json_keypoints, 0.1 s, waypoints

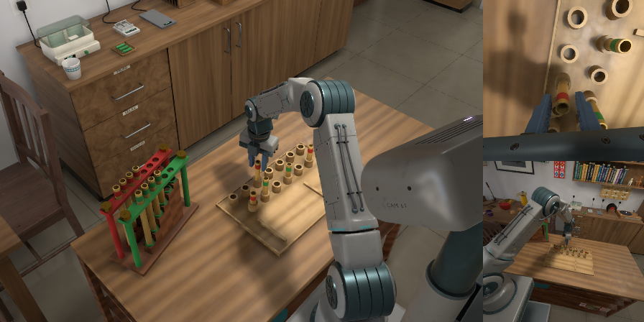R 572 -289 103, 0 0 -100, -97 -25 0, 32. Base. Camera -96 516 1119, 49 -53 -69, -74 -68 0
{"arm": {"points": [572.4, -289.3, 222.7, 597.3, -282.8, 102.7, 547.3, -295.6, 102.7]}, "base": [0.0, 0.0, 0.000]}

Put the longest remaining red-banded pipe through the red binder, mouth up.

{"arm": {"points": [572.5, -289.1, 215.8, 597.6, -282.9, 95.8, 547.6, -295.8, 95.8]}, "base": [0.0, 0.0, -0.001]}
